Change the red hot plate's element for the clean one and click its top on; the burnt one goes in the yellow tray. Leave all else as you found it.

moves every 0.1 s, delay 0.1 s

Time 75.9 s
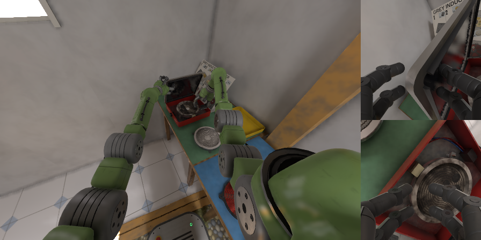C546 R535637417467594512412465533021t519481646i518518646m482519646r482482646e549590333 L480604436531522592576553462045t518531647i518469647m482469647r482531646e455587301 E480546

Lt500499500
hold
R497499496 L497498496e499503500 B501498500
R495499493 L495499493e498508498 B502495500
R495499493 L494499493 B503493500
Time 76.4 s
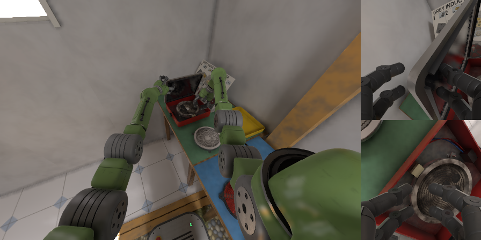C546 R534637417468594512412465533021t519481646i518518646m482519646r482482646e548590332 L480604436531522592576553462046t519531647i518469647m482469647r482531646e455588301 E480546

R496499495 L496499494t499499500 B503494500
hold
R498499497 L498499497500500500500
hold
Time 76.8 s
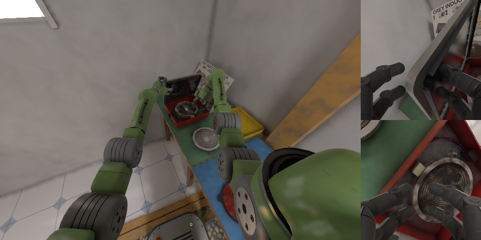C546 R532638415467594512412465533021t519481646i518518646m482519646r482482646e547592331 L478605434531523592575553462046t518531647i518469647m482469647r482531646e453591298 E480546

hold
Lt500498499
hold
hold
